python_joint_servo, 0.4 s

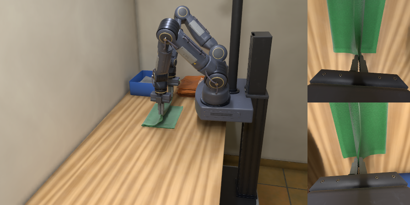R joints -4 44 14 124 -61 34 -13, 350 -104 97, 0 0 -100, 100 -9 0, 3. L joints 4 40 13 125 -64 32 -30, 363 156 97, 3 0 -100, -100 9 -3, 4. Torso joints 574. Base. Camera 47 1543 809, 23 -88 -41, -97 -23 -5
right.servo_j([-0.069, 0.766, 0.245, 2.170, -1.062, 0.589, -0.221])
right.gripper.move(0.003)
left.servo_j([0.078, 0.698, 0.224, 2.190, -1.115, 0.555, -0.522])
left.gripper.move(0.004)
torso.move(0.574)
base.move(0.000, 0.000, 0.000)

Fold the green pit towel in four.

right.servo_j([-0.208, 0.889, 0.064, 2.252, -1.381, 0.398, 0.150])
right.gripper.move(0.005)
left.servo_j([-0.053, 0.815, 0.016, 2.285, -1.531, 0.363, -0.080])
left.gripper.move(0.000)
